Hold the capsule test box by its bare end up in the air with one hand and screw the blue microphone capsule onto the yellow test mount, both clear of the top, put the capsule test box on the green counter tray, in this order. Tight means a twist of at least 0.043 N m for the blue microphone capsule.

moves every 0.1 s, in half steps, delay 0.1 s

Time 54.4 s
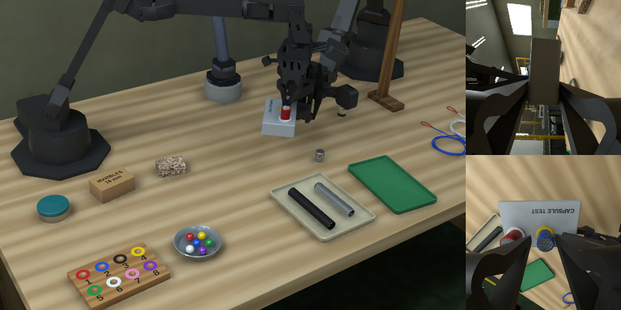C534 R537670547499600497484503599031 L534676557445501417500600500031

R503488506500370500500
R503488506500370500500
R503488504500370500500
R503488504500394500500
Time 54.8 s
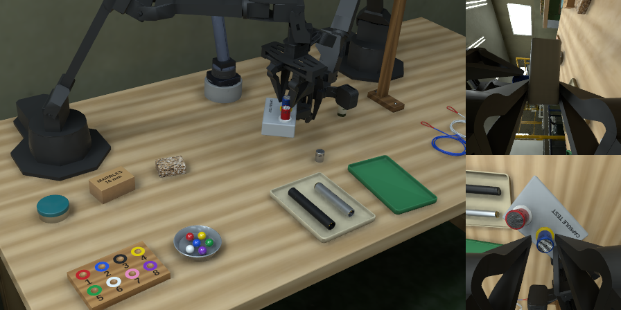C534 R537670547499600497419501559031 L534676557445501417500600500031

R503488504500436498500
hold
hold
R502488502501498496495
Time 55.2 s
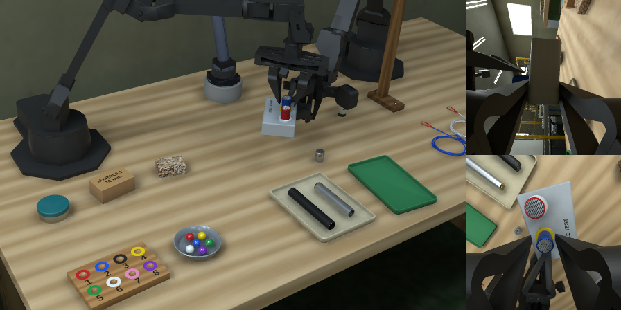C534 R537670547500600497403500525031 L534676557445501417500600500031

hold
R500488502501498496495
R500488500
R502486500499500496495
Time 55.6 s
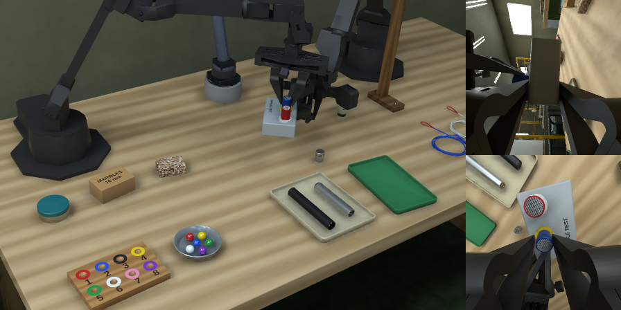C534 R537670548499600497403500525021 L534676557445501416500600500031

R502484500
R502484500499500496495
hold
R502484500499508496495
R502484500499544496500
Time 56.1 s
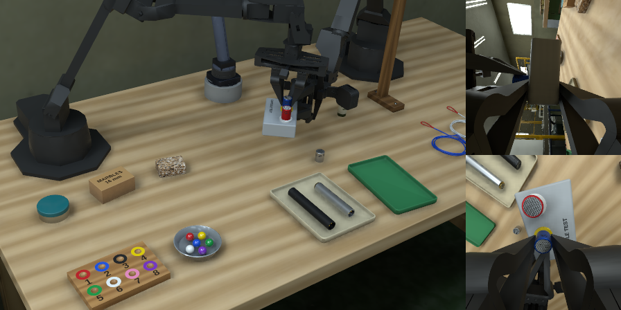C534 R537670548499600497403500525019 L534676557445501416500600500031

R502484498501586494500
R502484498501616492500
R504484497501626492500
R504484497501630492500
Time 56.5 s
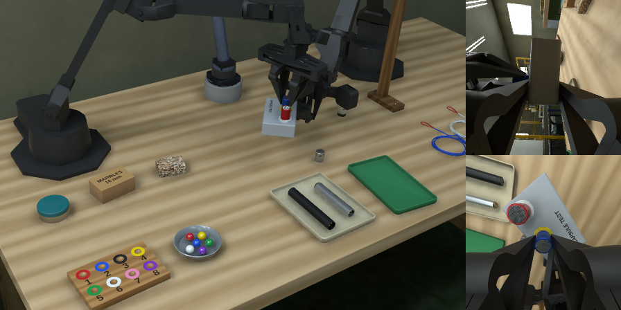C534 R537671548499600497433502574019 L534676557445501416500600500031

R502484498501630492500
R502484498501630492500
R502484498501630492500
R502484498501630492500
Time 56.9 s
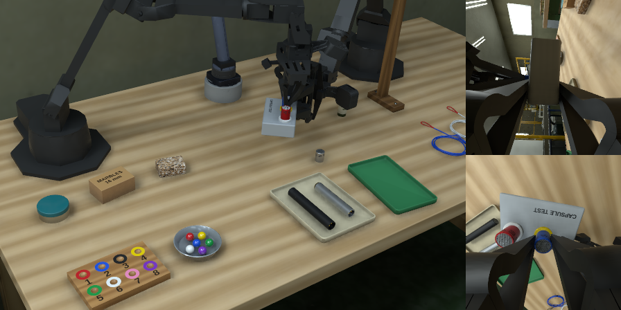C534 R537671547499600497505503600019 L534676557445501417500600500031

R500484500501624492500
R500482500499588492500
R500482500499546494500
hold
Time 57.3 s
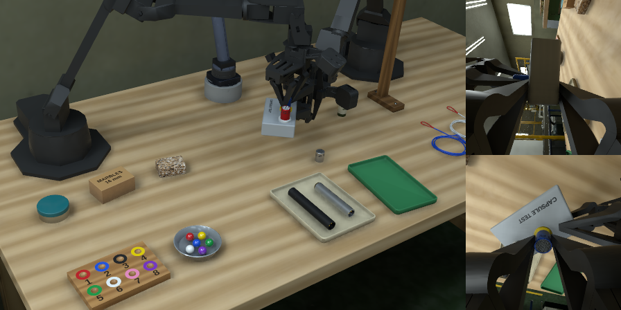C534 R537671547499600497558503582020 L533676557445501417500600501031

hold
R500480502499502496512
hold
hold
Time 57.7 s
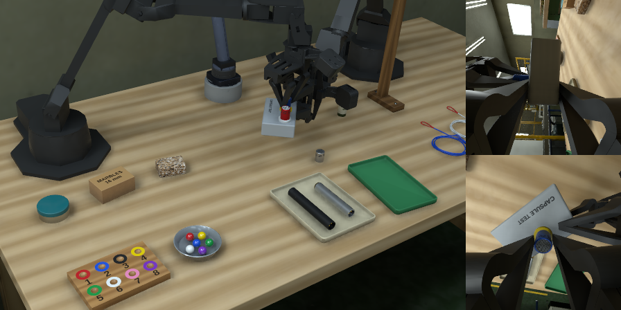C534 R537671547499600497559503581031 L533676557445501417500600500031

hold
R502478502496500488500
R504474499488500475500
R504466501481500464500
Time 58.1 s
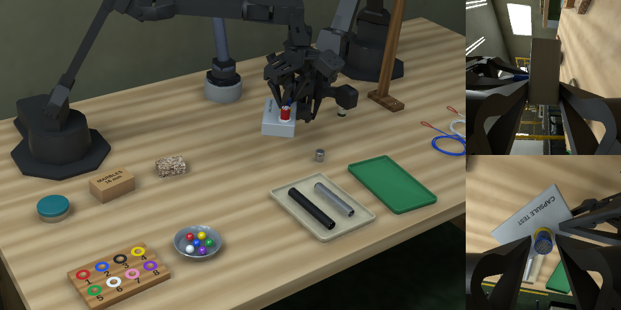C534 R537673547500600495559504581031 L533676557445501417500600500031

R507456503475500455500
R507456505475498455500
R507460503473498455500
R506462499473498455500
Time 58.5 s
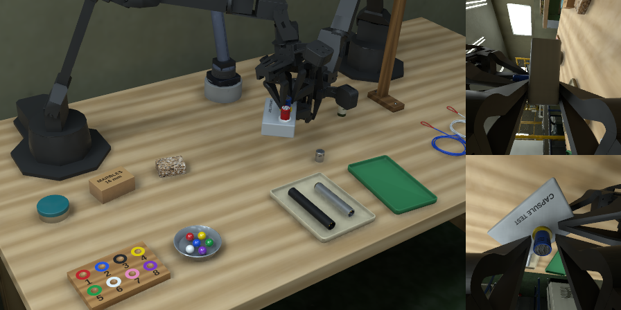C534 R537671547520596482560503580031 L533676557445501417500600500031

R506462499473498455500
R506462501473496455500
R504460501474494457500
R505460503474494457500
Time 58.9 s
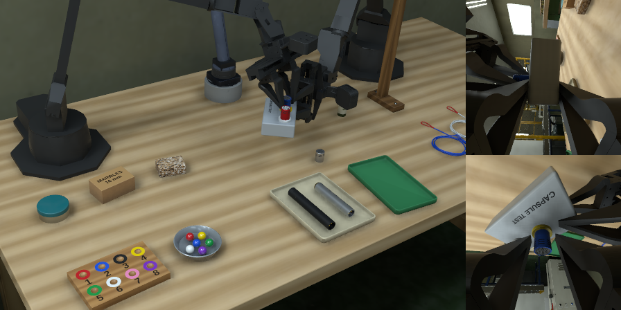C534 R538670547539586468560502580031 L533676557445501417500600500031

R505460503472494458500
R505462505474494459500
R505464505476494461500
R505466505482494470500
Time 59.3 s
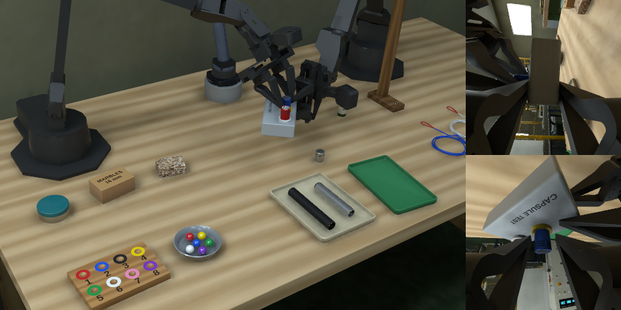C534 R538669548555572457560501580031 L533676557445501417500600500031

R504468501487496480500
R504470499
R504470499
hold
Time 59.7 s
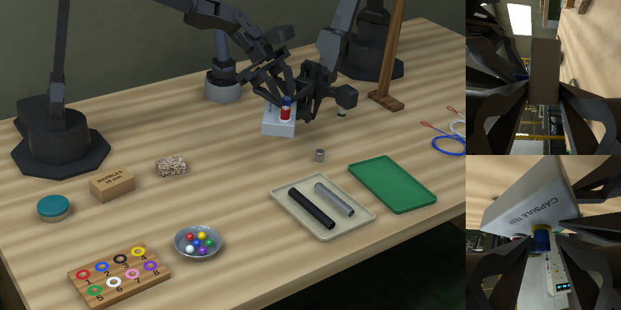C534 R539669548559566454559503580031 L533676557445501417500600500031

hold
R502472502501498494469
hold
hold
hold
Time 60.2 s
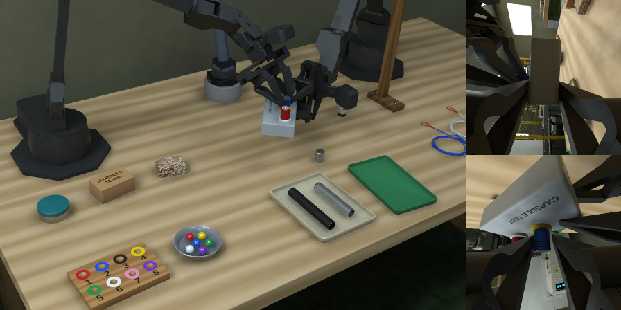C534 R539669547559566454559503580019 L534676557445501416500600500031

hold
hold
L494468499492502503522
hold
hold
